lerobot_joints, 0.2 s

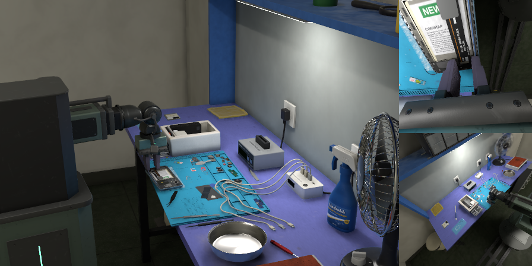R joints 88 8 8 0 -90 93, 63 -415 30, 0 0 -100, 2 100 0, 22. Torso joints 503. Camera -1479 70 762, 86 -37 -36, -40 -92 -1
{"j1.pos": 88.2, "j2.pos": 7.6, "j3.pos": 7.6, "j4.pos": 0.1, "j5.pos": -90.1, "j6.pos": 93.1, "grip.pos": 23, "t1.pos": 503.2}

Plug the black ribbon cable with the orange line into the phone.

{"j1.pos": 90.2, "j2.pos": 7.5, "j3.pos": 7.5, "j4.pos": 0.1, "j5.pos": -90.1, "j6.pos": 91.1, "grip.pos": 0, "t1.pos": 503.2}
